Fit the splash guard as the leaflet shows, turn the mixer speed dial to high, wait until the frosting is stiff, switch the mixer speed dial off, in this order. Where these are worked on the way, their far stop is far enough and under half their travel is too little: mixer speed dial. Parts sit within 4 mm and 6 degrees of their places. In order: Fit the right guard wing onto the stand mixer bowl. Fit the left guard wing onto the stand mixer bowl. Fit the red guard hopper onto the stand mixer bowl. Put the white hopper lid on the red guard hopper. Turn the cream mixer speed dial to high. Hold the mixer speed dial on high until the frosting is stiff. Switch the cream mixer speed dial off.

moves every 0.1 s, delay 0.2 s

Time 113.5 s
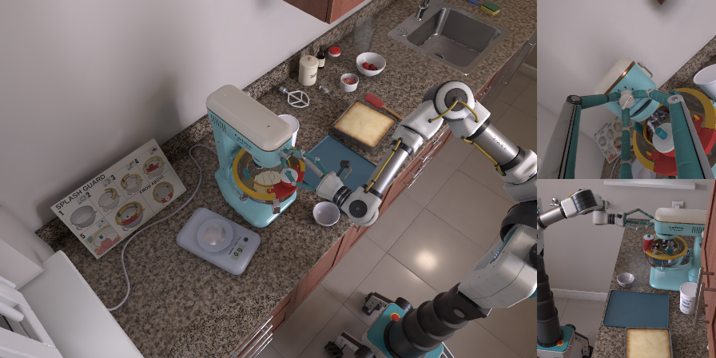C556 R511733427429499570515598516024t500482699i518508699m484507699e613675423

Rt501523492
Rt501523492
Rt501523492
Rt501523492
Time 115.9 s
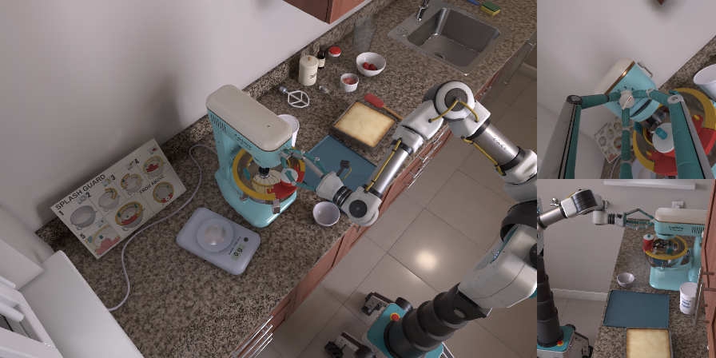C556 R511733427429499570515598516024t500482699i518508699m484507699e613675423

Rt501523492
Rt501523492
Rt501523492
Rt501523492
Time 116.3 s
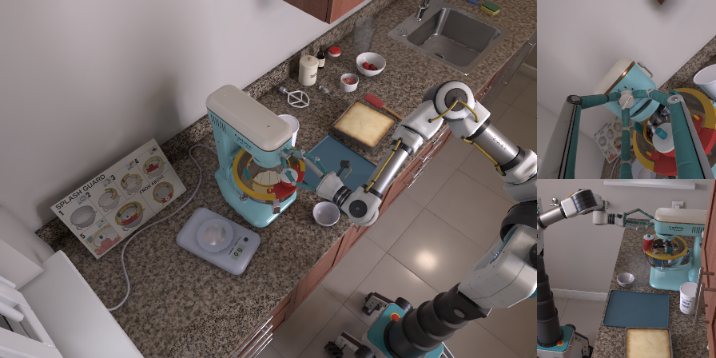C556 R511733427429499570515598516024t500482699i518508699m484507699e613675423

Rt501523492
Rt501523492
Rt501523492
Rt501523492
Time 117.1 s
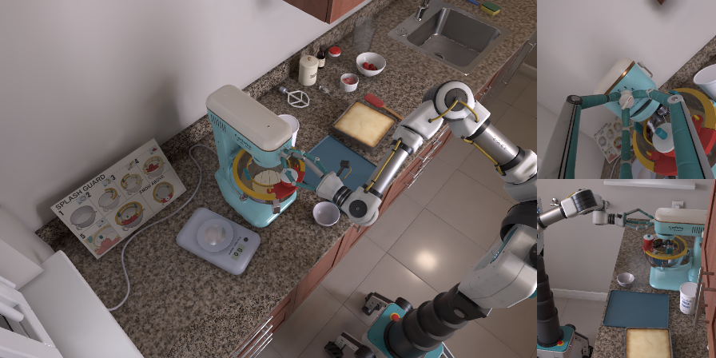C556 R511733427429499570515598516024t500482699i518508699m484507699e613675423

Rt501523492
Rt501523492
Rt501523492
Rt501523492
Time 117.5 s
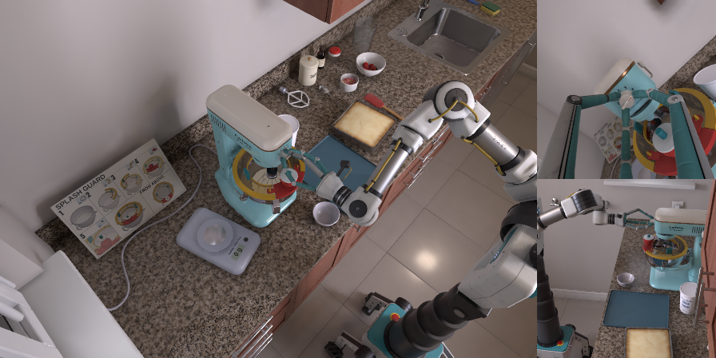C556 R511733427429499570515598516024t500482699i518508699m484507699e613675423

Rt501522492
Rt501522492
Rt501523492
Rt501523492
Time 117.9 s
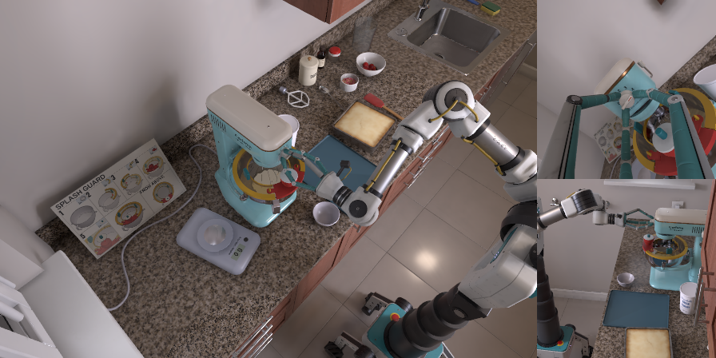C556 R511733427429499570515598516024t500482699i518508699m484507699e613675423

Rt501523492
Rt501523492
Rt501522492
Rt501522492
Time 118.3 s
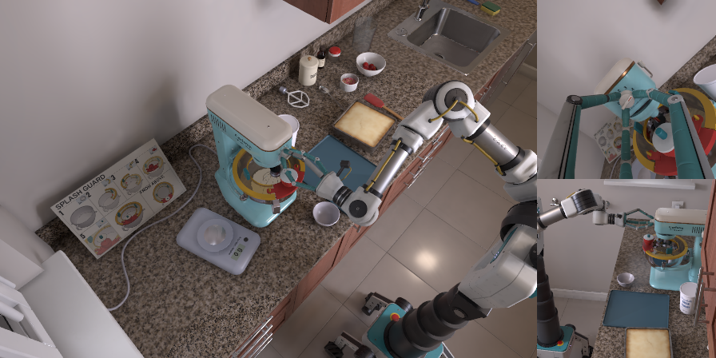C556 R511733427429499570515598516024t500482699i518508699m484507699e613675423

Rt501523492
Rt501523492
Rt501523492
Rt501522492
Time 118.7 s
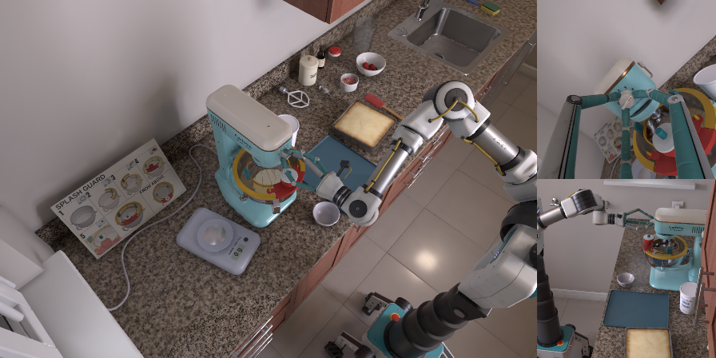C556 R511733427429499570515598516024t500482699i518508699m484507699e613675423

Rt501522492
Rt501523492
Rt501523492
Rt501523492
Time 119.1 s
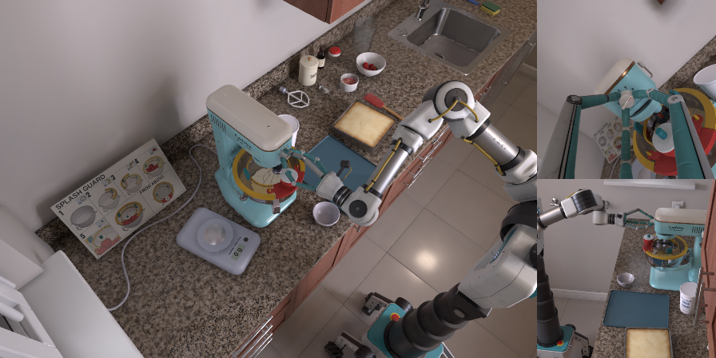C556 R511733427429499570515598516024t500482699i518508699m484507699e613675423

Rt501522492
Rt501522492
Rt501523492
Rt501523492
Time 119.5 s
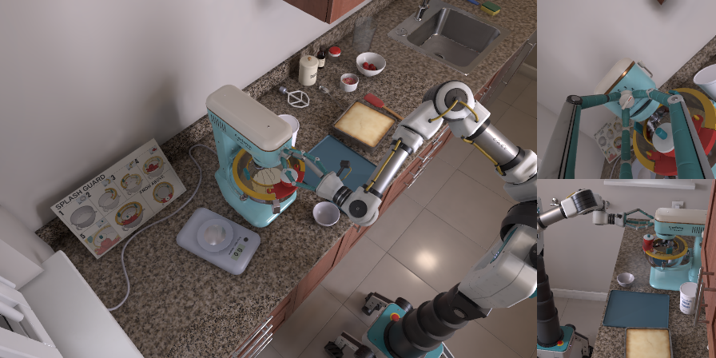C556 R511733427429499570515598516024t500482699i518508699m484507699e613675423

Rt501523492
Rt501522492
Rt501522492
Rt501523492
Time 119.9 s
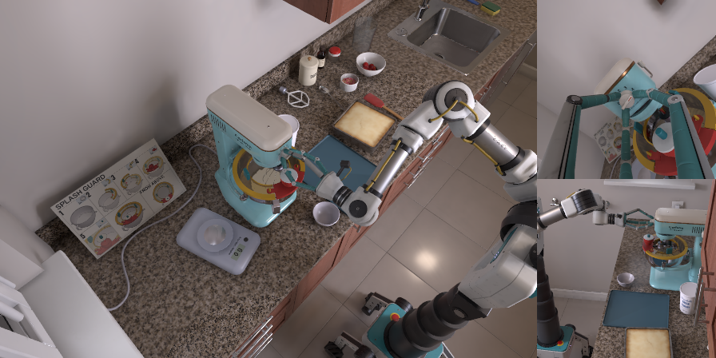C556 R511733427429499570515598516024t500482699i518508699m484507699e613675423

Rt501523492
Rt501523492
Rt501522492
Rt501522492
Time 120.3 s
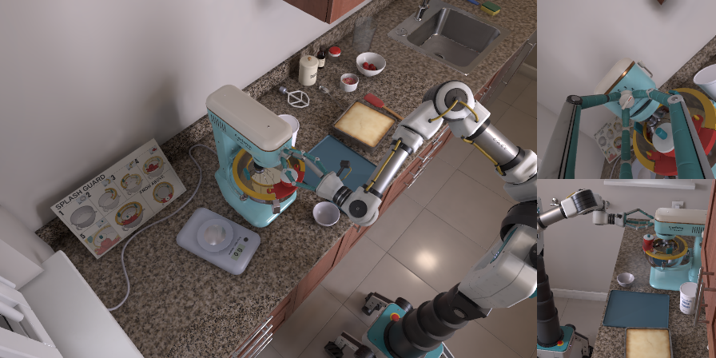C556 R511733427429499570515598516024t500482699i518508699m484507699e613675423

Rt501523492
Rt501523492
Rt501523492
Rt501522492
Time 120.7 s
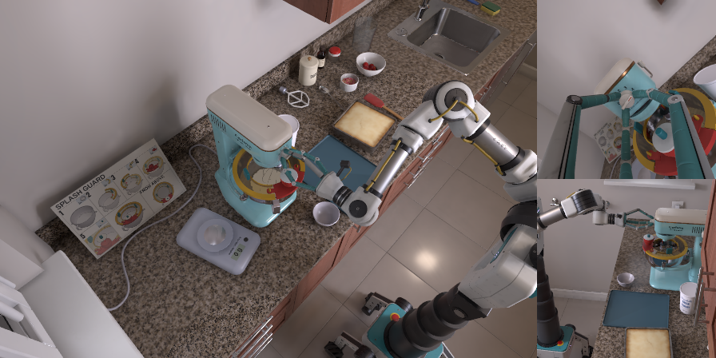C556 R511733427429499570515598516024t500482699i518508699m484507699e613675423

Rt501522492
Rt501523492
Rt501523492
Rt501523492
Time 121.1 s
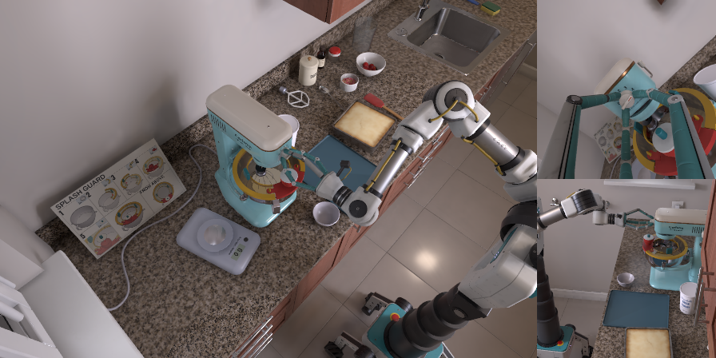C556 R511733427429499570515598516024t500482699i518508699m484507699e613675423

Rt501522492
Rt501522492
Rt501522492
Rt501523492
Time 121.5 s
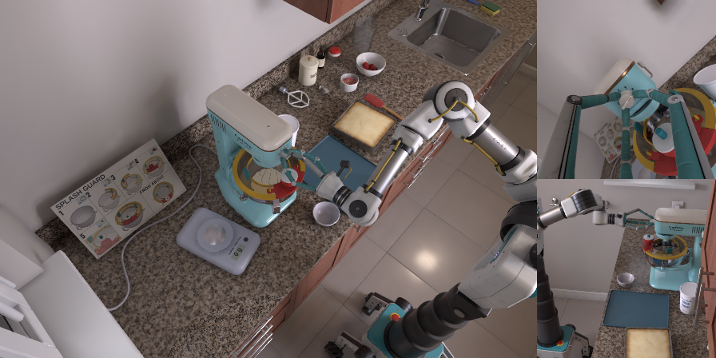C556 R511733427429499570515598516024t500482699i518508699m484507699e613675423

Rt501523492
Rt501523492
Rt501522492
Rt501522492
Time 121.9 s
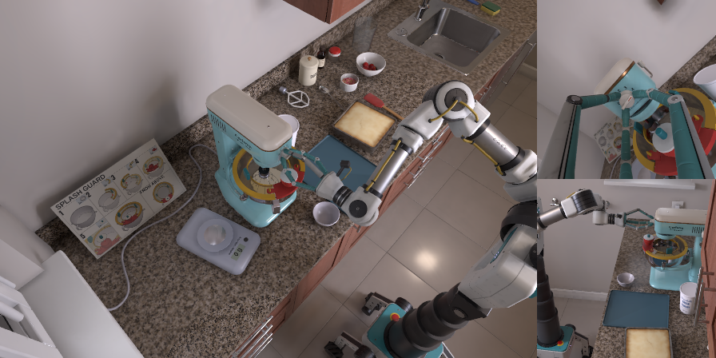C556 R511733427429499570515598516024t500482699i518508699m484507699e613675423

Rt501522492
Rt501523492
Rt501523492
Rt501523492
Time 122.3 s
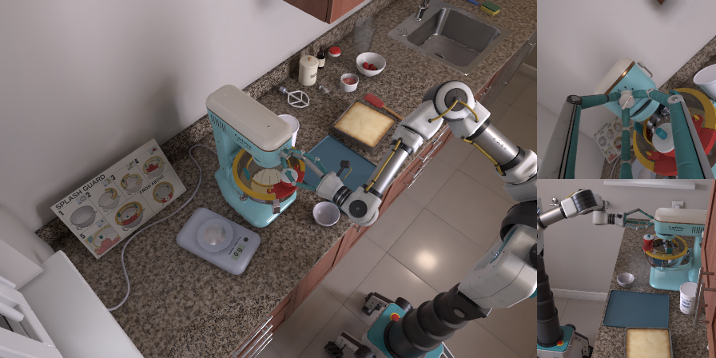C556 R511733427429499570515598516024t500482699i518508699m484507699e613675423

Rt501522492
Rt501522492
Rt501522492
Rt501523492
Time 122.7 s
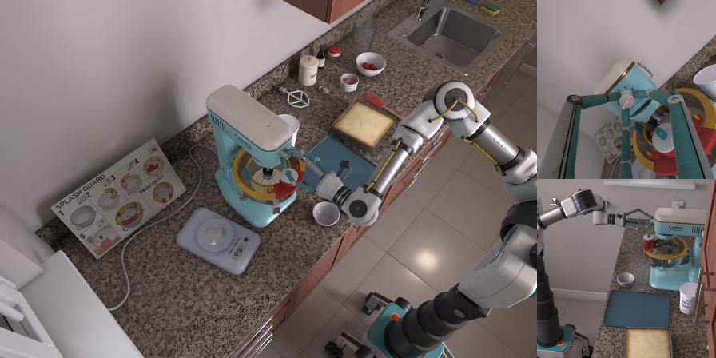C556 R511733427429499570515598516024t500482699i518508699m484507699e613675423

Rt501523492
Rt501523492
Rt501522492
Rt501522492
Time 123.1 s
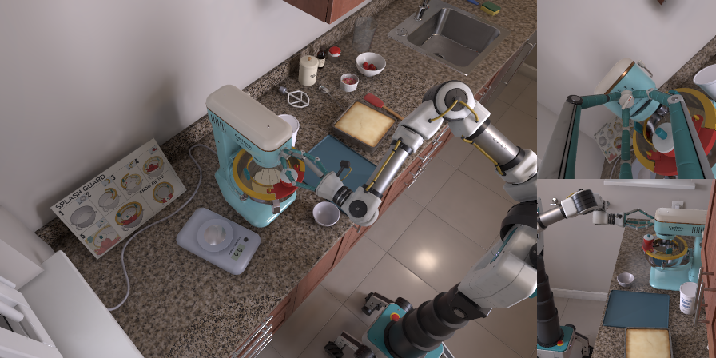C556 R511733427429499570515598516024t500482699i518508699m484507699e613675423

Rt501522492
Rt501523492
Rt501523492
Rt501523492
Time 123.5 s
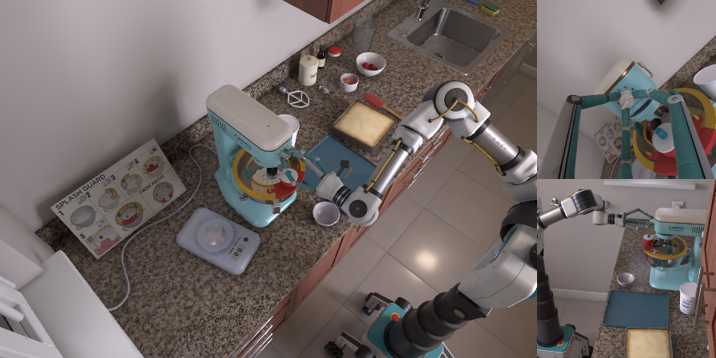C556 R511733427429499570515598516024t500482699i518508699m484507699e613675423

Rt501522492
Rt501522492
Rt501522492
Rt501523492
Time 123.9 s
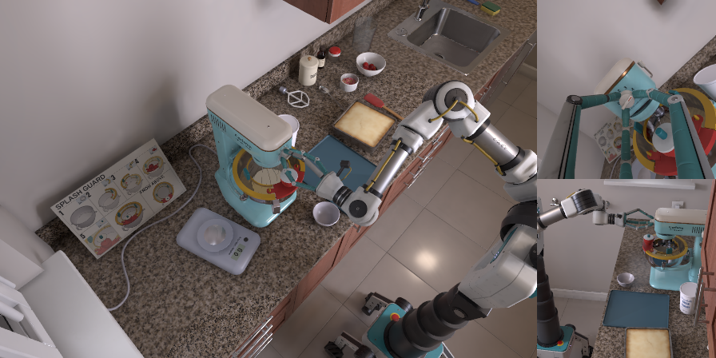C556 R511733427429499570515598516024t500482699i518508699m484507699e613675423

Rt501523492
Rt501523492
Rt501522492
Rt501522492
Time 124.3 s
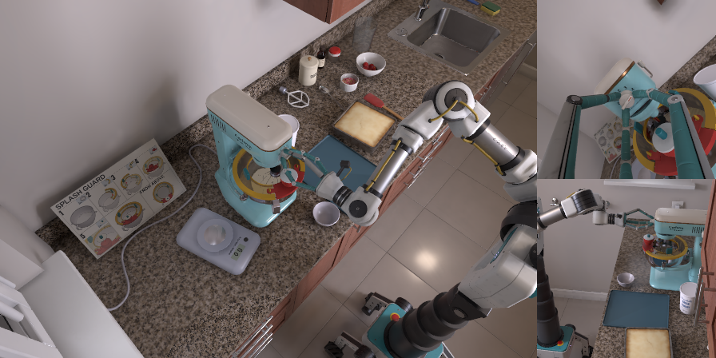C556 R511733427429499570515598516024t500482699i518508699m484507699e613675423

Rt501522492
Rt501523492
Rt501523492
Rt501523492
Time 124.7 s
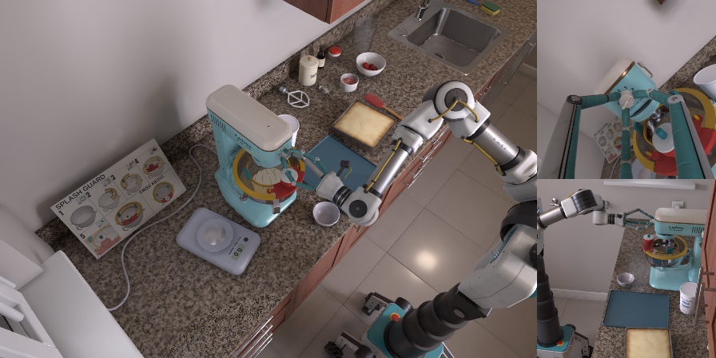C556 R511733427429499570515598516024t500482699i518508699m484507699e613675423

Rt501522492
Rt501522492
Rt501522492
Rt501523492
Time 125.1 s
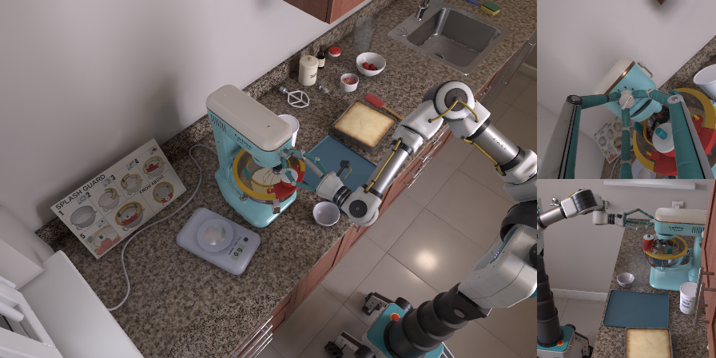C556 R511733427429499570515598516024t500482699i518508699m484507699e613675423

Rt501523492
Rt501523492
Rt501522492
Rt501522492
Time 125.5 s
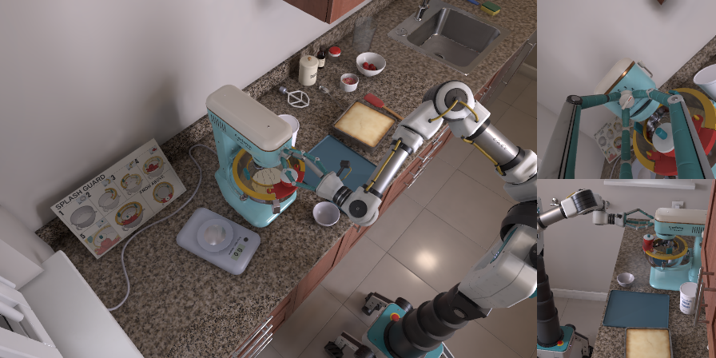C556 R511733427429499570515598516024t500482699i518508699m484507699e613675423

Rt501522492
Rt501523492
Rt501523492
Rt501522492
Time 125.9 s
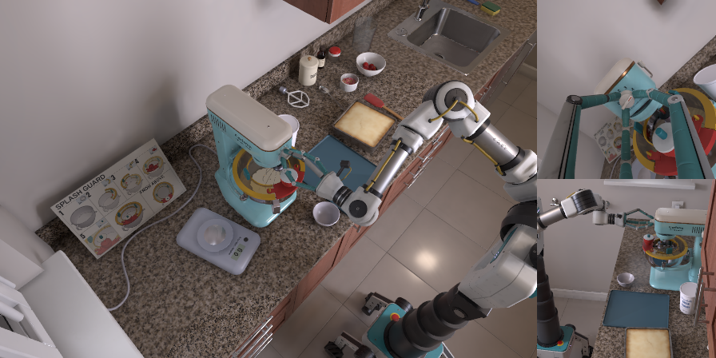C556 R511733427429499570515598516024t500482699i518508699m484507699e613675423

Rt501522492
Rt501522492
Rt501523492
Rt501523492
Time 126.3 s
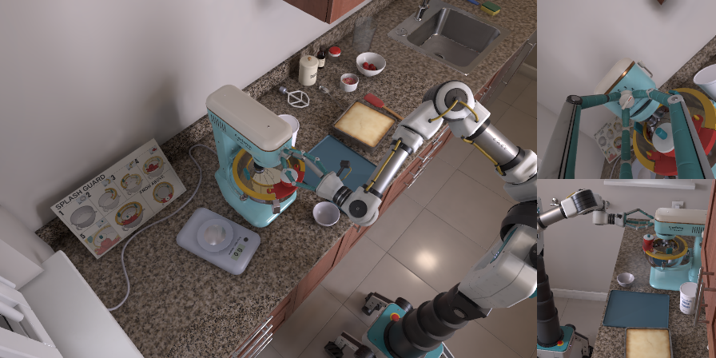C556 R511733427429499570515598516024t500482699i518508699m484507699e613675423

Rt501522492
Rt501522492
Rt501522492
Rt501523492
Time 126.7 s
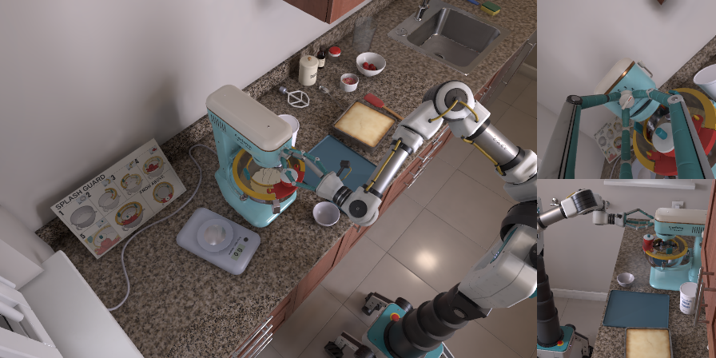C556 R511733427429499570515598516024t500482699i518508699m484507699e613675423

Rt501523492
Rt501522492
Rt501522492
Rt501522492
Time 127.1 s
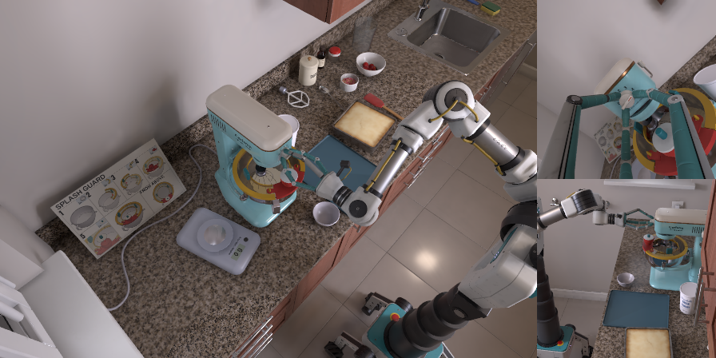C556 R511733427429499570515598516024t500482699i518508699m484507699e613675423

Rt501523492
Rt501523492
Rt501522492
Rt501522492
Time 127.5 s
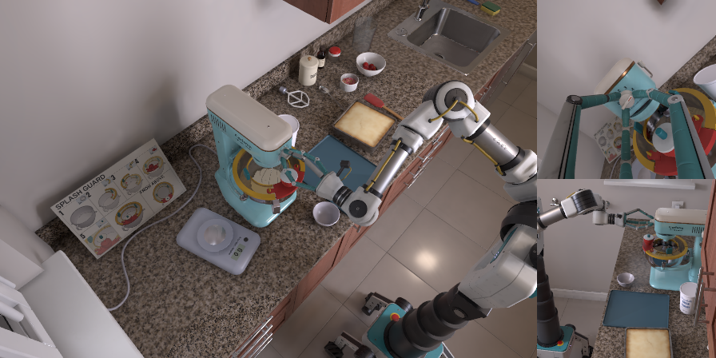C556 R511733427429499570515598516024t500482699i518508699m484507699e613675423

Rt501522492
Rt501523492
Rt501523492
Rt501522492
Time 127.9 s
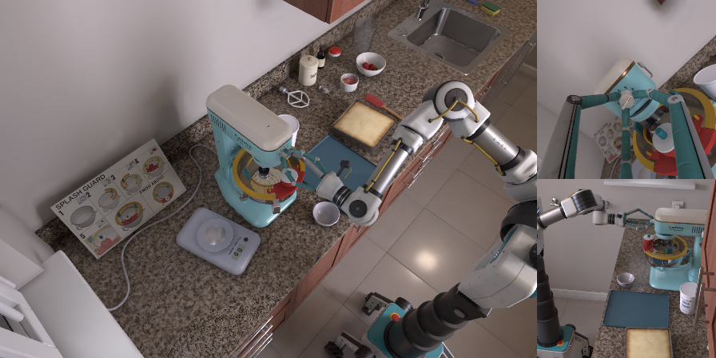C556 R511733427429499570515598516024t500482699i518508699m484507699e613675423

Rt501522492
Rt501522492
Rt501523492
Rt501523492
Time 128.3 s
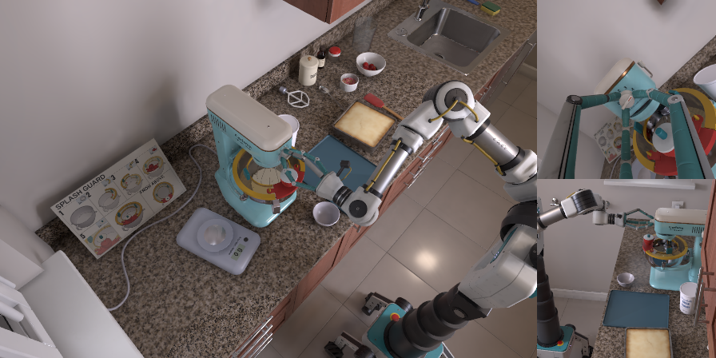C556 R511733427429499570515598516024t500482699i518508699m484507699e613675423

Rt501522492
Rt501522492
Rt501522492
Rt501523492
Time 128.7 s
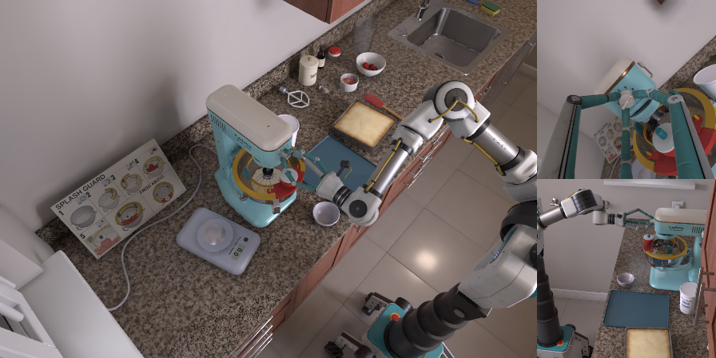C556 R511733427429499570515598516024t500482699i518508699m484507699e613675423

Rt501523492
Rt501522492
Rt501522492
Rt501522492
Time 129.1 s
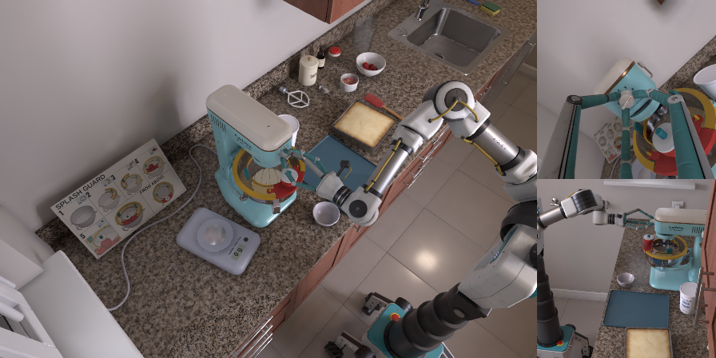C556 R511733427429499570515598516024t500482699i518508699m484507699e613675423

Rt501523492m512488495
Rt501523492
Rt501522492
Rt501522492
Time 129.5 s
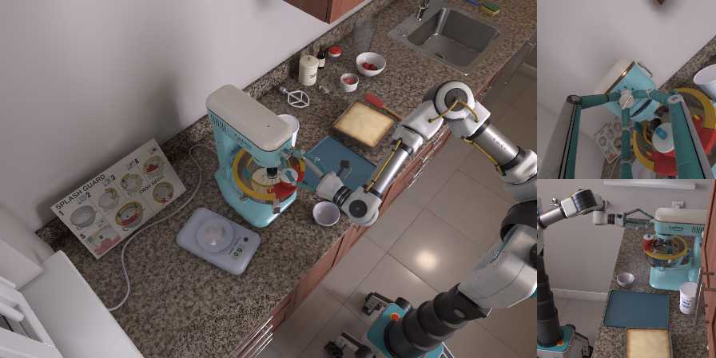C556 R511733427429499570515598516024t500482699i518508699m484507699e613675423

Rt501522492
Rt501522492
Rt501522492
Rt501522492
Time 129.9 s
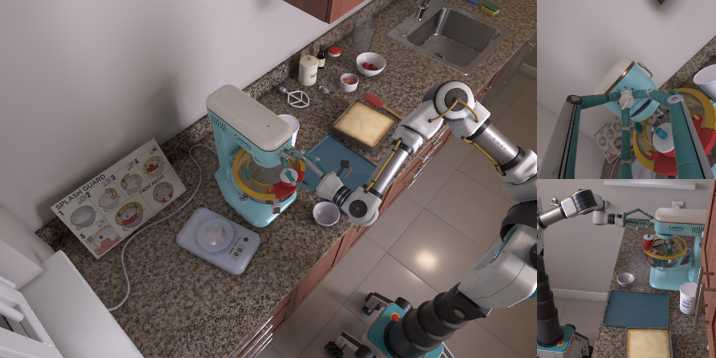C556 R512733427429499570515598516024t500482699i518508699m484507699e613675423

Rt501523492
Rt501523492
Rt501522492
Rt501522492
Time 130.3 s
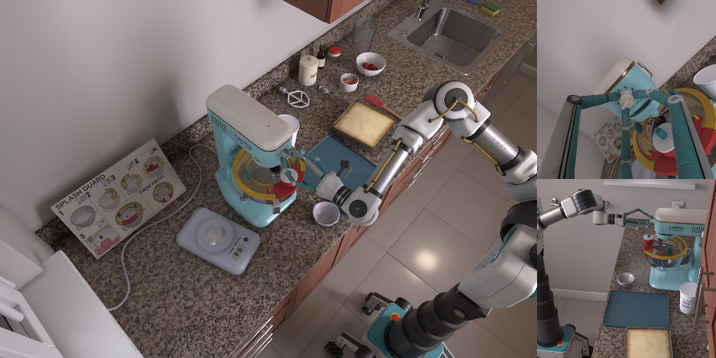C556 R512733427429499570515598516024t500482699i518508699m484507699e613675423

Rt501522492
Rt501522492
Rt501522492
Rt501522492
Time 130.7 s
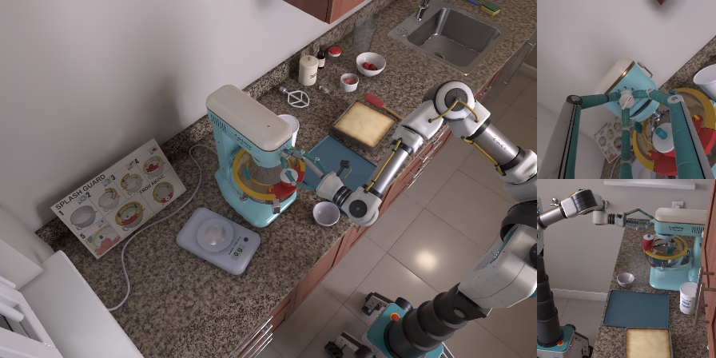C556 R512733427429499570515598516024t500482699i518508699m484507699e613675423

Rt501522492
Rt501522492
Rt501522492
Rt501522492
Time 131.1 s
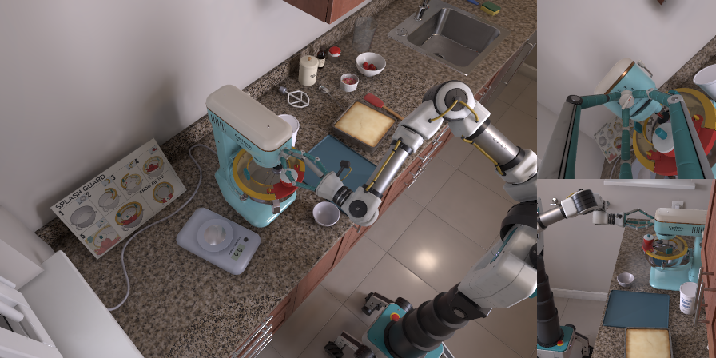C556 R512733427429499570515598516024t500482699i518508699m484507699e613675423

Rt501522492
Rt501522492
Rt501522492
Rt501522492
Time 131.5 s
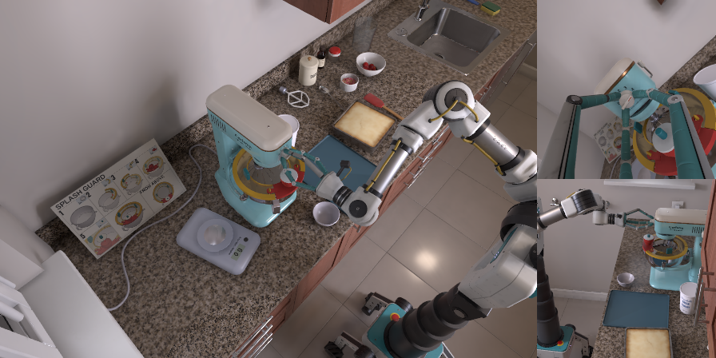C556 R512733427429499570515598516024t500482699i518508699m484507699e613675423

Rt501522492
Rt501522492
Rt501522492
Rt501522492
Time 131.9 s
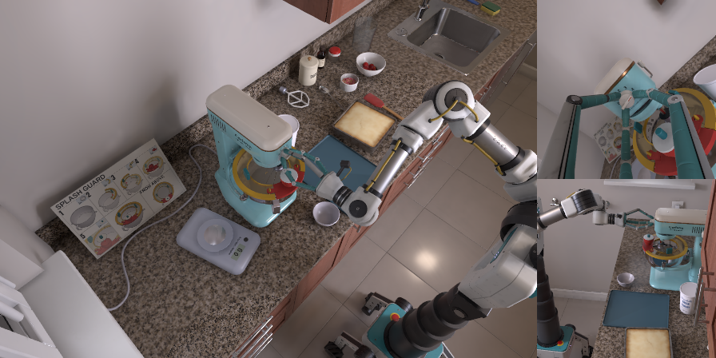C556 R512733427429499570515598516024t500482699i518508699m484507699e613675423

Rt501522492
Rt501522492
Rt501522492
Rt501522492
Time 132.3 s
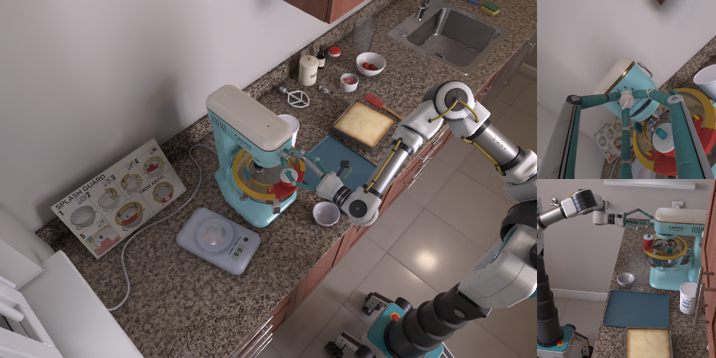C556 R512733427429499570515598516024t500482699i518508699m484507699e613675423

Rt501522492
Rt501522492
Rt501522492
Rt501522492
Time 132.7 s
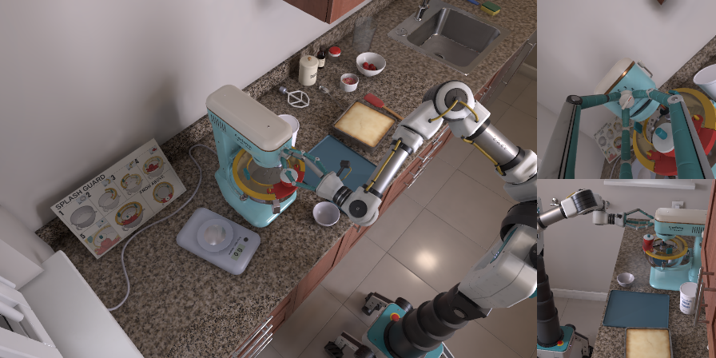C556 R512733427429499570515598516024t500482699i518508699m484507699e613675423

Rt501522492
Rt501522492
Rt501522492
Rt501522492
